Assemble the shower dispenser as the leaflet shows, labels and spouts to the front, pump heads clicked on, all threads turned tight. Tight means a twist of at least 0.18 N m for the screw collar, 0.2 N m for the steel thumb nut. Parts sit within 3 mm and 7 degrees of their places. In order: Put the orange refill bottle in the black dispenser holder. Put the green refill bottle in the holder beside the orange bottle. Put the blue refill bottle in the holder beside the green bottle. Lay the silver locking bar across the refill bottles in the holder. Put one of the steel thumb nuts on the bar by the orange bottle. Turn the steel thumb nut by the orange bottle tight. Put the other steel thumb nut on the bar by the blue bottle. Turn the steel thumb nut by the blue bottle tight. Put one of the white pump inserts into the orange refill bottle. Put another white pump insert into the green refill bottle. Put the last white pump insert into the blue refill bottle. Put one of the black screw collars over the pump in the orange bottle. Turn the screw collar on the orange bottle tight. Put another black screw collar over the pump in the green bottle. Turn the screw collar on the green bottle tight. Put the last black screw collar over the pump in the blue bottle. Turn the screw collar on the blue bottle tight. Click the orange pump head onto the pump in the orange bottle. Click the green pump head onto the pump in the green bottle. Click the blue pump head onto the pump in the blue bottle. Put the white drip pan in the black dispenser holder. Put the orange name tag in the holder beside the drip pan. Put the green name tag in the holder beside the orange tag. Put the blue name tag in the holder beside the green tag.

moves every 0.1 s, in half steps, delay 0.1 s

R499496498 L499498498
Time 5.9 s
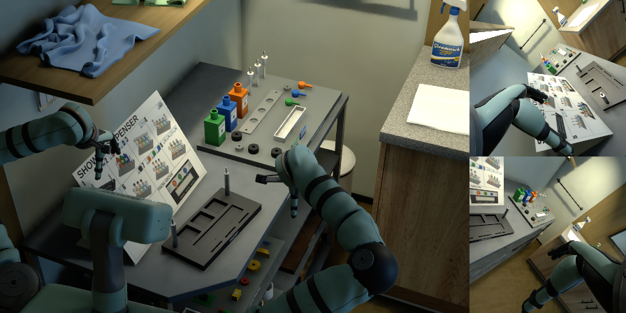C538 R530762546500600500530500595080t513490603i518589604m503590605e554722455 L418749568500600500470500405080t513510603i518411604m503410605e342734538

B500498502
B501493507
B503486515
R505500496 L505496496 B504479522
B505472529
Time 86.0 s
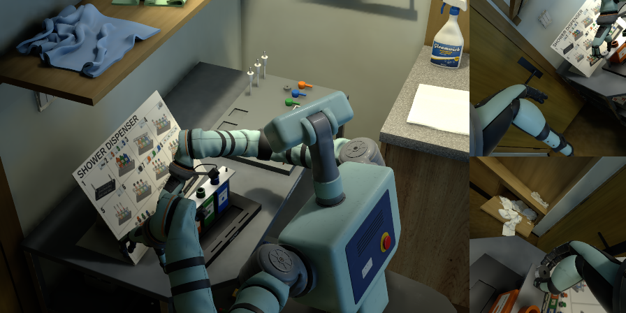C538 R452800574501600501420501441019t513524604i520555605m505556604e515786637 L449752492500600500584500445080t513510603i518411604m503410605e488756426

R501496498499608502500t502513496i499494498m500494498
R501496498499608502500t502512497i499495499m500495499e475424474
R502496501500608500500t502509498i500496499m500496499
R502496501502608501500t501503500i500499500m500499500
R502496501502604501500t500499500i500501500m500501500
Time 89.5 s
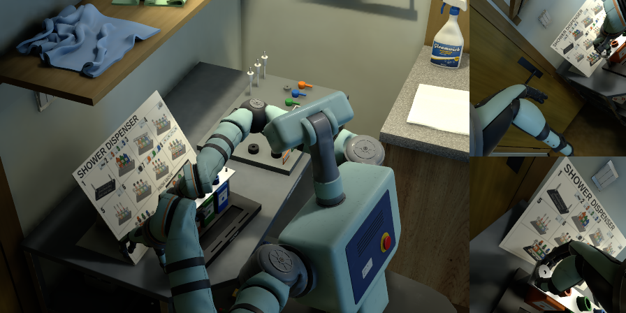C538 R452800574500600500431500573023t513522604i520557605m506558605e507753621 L449753491500600500584500445080t513510603i518411604m503410605e488756426

R504498500500416500500m500501500
R504498502500396500500i499500500e525622568
R503498504500390500500i500499500m500501500
R502498501500390500500t500498500i500501500m500501500
R502496501499390502500t500502500i501499500m500497500
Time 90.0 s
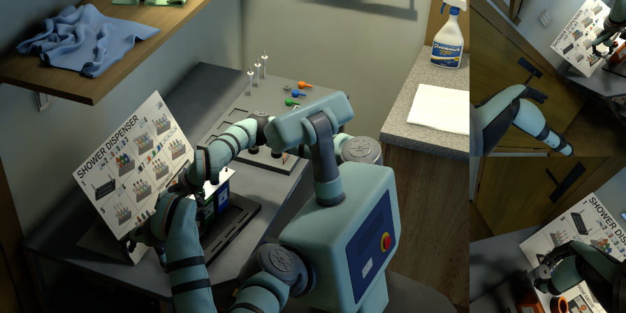C538 R452800574501600500401501510025t513521604i519558605m506559605e511775634 L449752492500600500584500445080t513510603i518411604m503410605e488756426

R504496502497390501500i500500501m500498500e516568503
R504498502497396501500t501512497i500495499m499494498
R502498501497428501500t500499500i500497500m500498500
Rt500506499m500496499
R503498499500534500500t500513497i499496499m500494498
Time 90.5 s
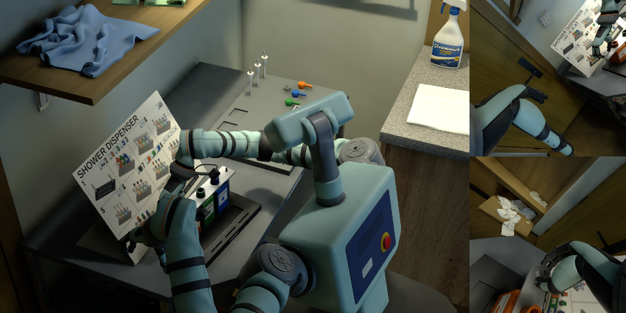C538 R452800574501600500433500426022t513522604i520556605m505556605e514789635 L449753492500600500584500445080t513510603i518411604m503410605e488756426

R503498499502584501500t501518495i499494498m500493497e503476512
R503496499500604500500t502515496m500494498
R503496499499608502500t502513496
R501496498501610503500t502511497i499496499e473424474
R501496498502610501500t502507498i500497499m500496499
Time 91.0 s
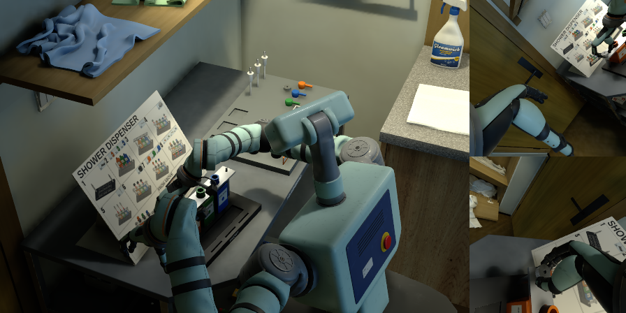C538 R452800574501600500400501498019t512524604i520556605m506556605e512775635 L449752492500600500584500445080t513510603i518411604m503410605e488756425

R503496499500610500500t501503500i500499500m500499500
R502496501502604501500t501500500i500501500m500501500
R502496501502572501500t500499500i500501500m500501500
R502494501501536503500t501499500i500502500m500502500
R504494502502514501500t501498500i500503500m500502500
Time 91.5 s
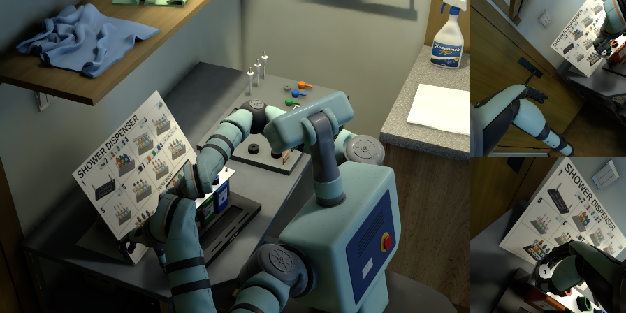C538 R452800574500600500432500573022t511522604i520557605m506557605e506753621 L449753491500600500584500445080t513510603i518411604m503410605e488756426

Ri500502500
hold
hold
hold
Rt500499500m500501500
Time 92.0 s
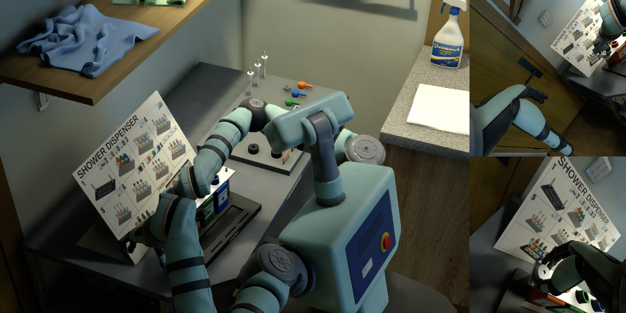C538 R452800574500600501434500576027t512520604i520559605m506560605e506752620 L449753491500600500584500445080t513510603i518411604m503410605e488756426

Rt501498500i500501500
R503498499
Rm500501500
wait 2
R504498502498454499500e506560543
R504498502498408499500
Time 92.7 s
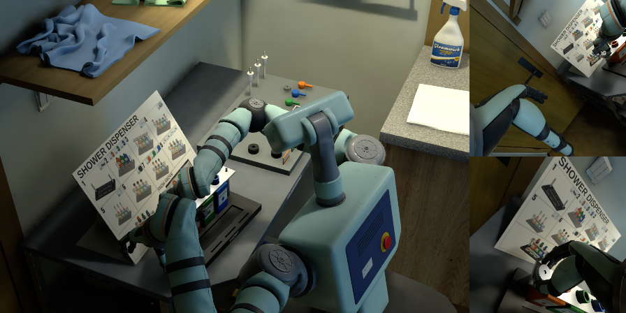C538 R452800573501600501431500572029t513519604i520560605m506561605e506752620 L449753491500600500584500445080t513510603i518411604m503410605e488756426

R504498506497394501500 L505496504
R505498504499390502500
R504498502499390502500e532606535
R502498501499390502500t500502500i500499500m500497500
R502498501500390500500t500504500i500497500m500495500
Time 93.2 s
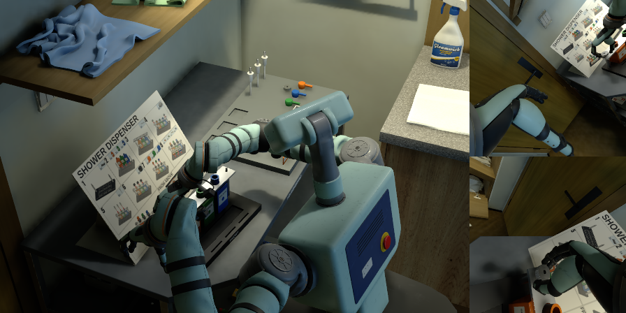C538 R452800574501600500405501469028t513519604i520560605m506560605e514784637 L449752492500600500584500445080t513510603i518411604m503410605e488756426

R502498501499398502500e503544488
R502498501497430501500t500501500i500499501m499500500
Rt500507499i499498500m499497499
R503498499500530500500t501515496i499494499m500493498
R503498499500578500500t502521493i499491497m500490496
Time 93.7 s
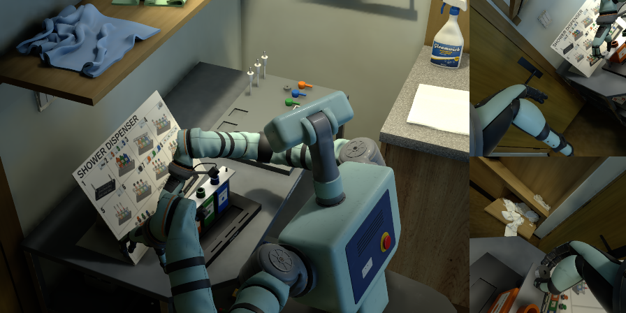C538 R452800574501600500426501433020t513523604i519556605m505555605e515789636 L449753492500600500584500445080t513510603i518411604m503410605e488756426

R503496499500600500500t502517494i499495498m500493497e497462507
R503496499502604501500t502515496i499495499
R503496499502602501500t502512497i500496499
R502496501499604502500t501509498i500497499m500494498
R502496501499604502500t500503499i500499499m500498499
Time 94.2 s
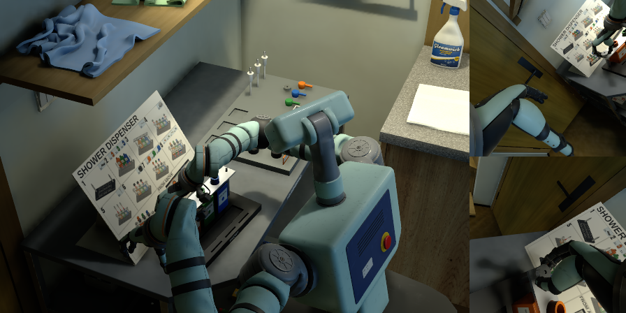C538 R452800574501600499403501523019t512524604i520555605m505556605e510772633 L449753491500600500584500445080t513510603i518411604m503410605e488756425

R502494501502596501500t500500499i499501500m500501500
R502494501502568501500t500499500i500502500m500501500
R504494502502528501500t501499500i500502500m500502500e492476476
R504496502501470498500t501498500i500503500m500502500
R504498502501420498500m500502500
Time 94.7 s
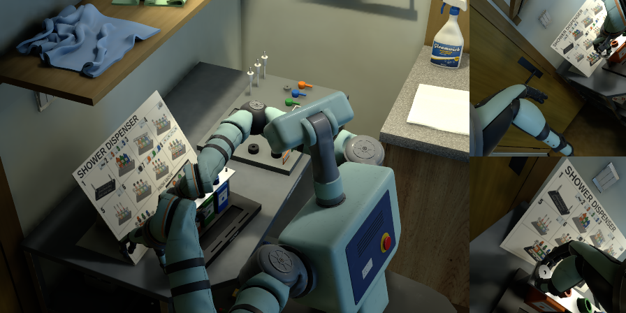C538 R452800574501600500419501558024t512522604i520558604m506558605e507760626 L449753491500600500584500445080t513510603i518411604m503410605e488756426

R505498503500400500500i500501500
R504498502499396502500t500498500m500501500
R502496501499396502500i500501500m500501500e529596527
R502496501499396502500t500501501i500500501m500498500
R502498501497396501500t500503501i500498501m500496500
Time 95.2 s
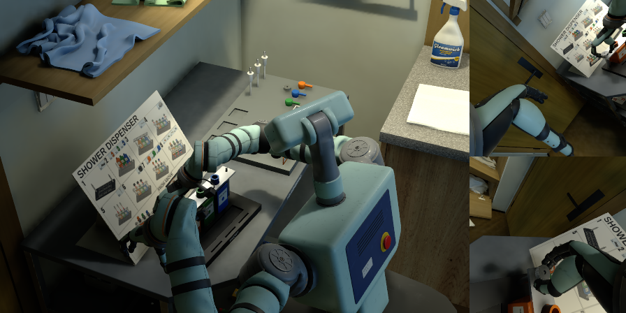C538 R452800574501600501406501466027t512520604i520559605m506560605e514785636 L449752492500600500584500445080t513510603i518411604m503410605e488756425

R502498501497402501500e503542490
R502498501499434502500t500503500i500499500m500499500
Rt501511497i500495499m499495499
R504496500500530500500t502517495i499492498m499492498
R504496500500578500500t501515496i499494499m500494498e503478512
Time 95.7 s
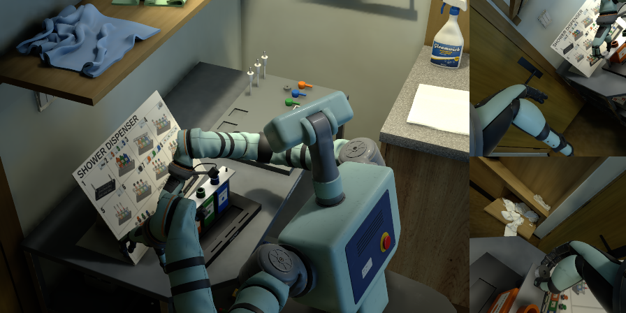C538 R452800574501600500426500433019t513524604i520555605m505556605e515790636 L449753492500600500584500445080t513510603i518411604m503410605e488756426

R503496499500600500500t501513497m500494498
R503496499500604500500t501509498i500496499m500495498
R502496501502602501500t501507498i500498499m500496498e475430479
R503496499502602501500t501504499i500499499m500497499
R503496499502604501500t500502500i499500500m500499500
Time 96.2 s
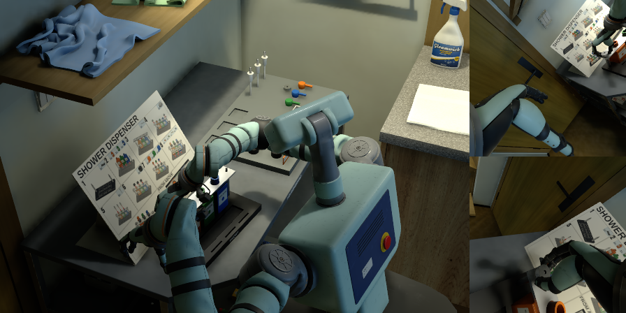C538 R452800574501600500403501523020t512524604i520556605m505556605e510773633 L449753492500600500584500445080t513510603i518411604m503410605e488756426

R502494501502598501500t501500500m500500501
R504494502502568501500t500499500i500501500m500501500
R504494502502534501500t500499500i500502500m500502500
R504496502500514500500t500498500i500503500m500502499
Rt501497500i500503500m500503500
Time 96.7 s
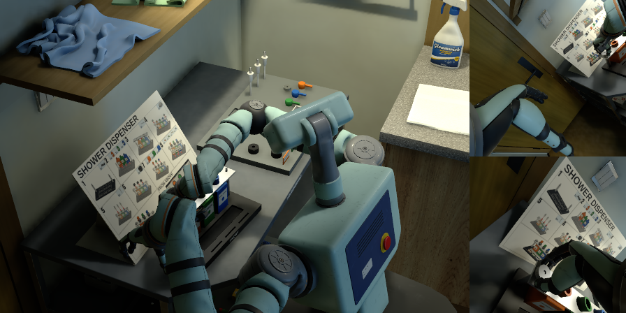C538 R452800574500600500428500569024t512522605i520558605m505558605e507756623 L449753491500600500584500445080t513510603i518411604m503410605e488756426

Rm500502500
Rt500498500
hold
Rt500499500
R504496502500492500500
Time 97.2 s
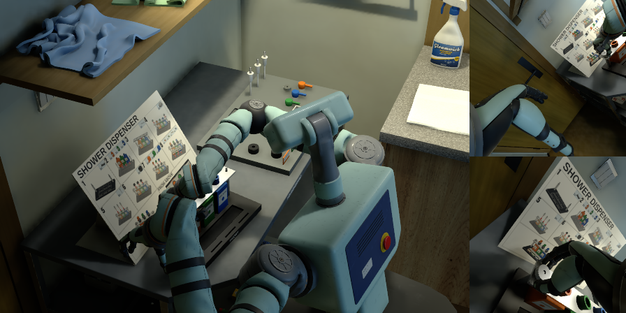C538 R452800574500600500428500570029t512519605i520560605m505561605e507755623 L449753491500600500584500445080t513510603i518411604m503410605e488756426

R503496499500456500500e505560531
R503496499498418499500
R503498504498400499500
R503498504499396502500
R504498502499396502500
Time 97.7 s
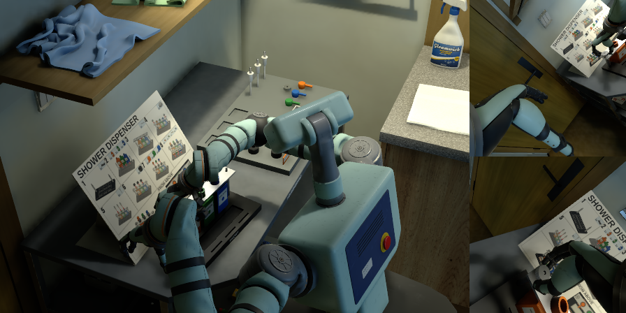C538 R452800574501600500400501505029t512518605i520560605m505561605e511778634 L449752492500600500584500445080t513510603i518411604m503410605e488756426

R504498500499396502500t500503500i500498500m500497500
R502498501499396502500t500504500i500496500m500495500e513560500
R501498503497404501500
R502498501497434501500t501507499m500497499
Rt501514496i500495499m500495498
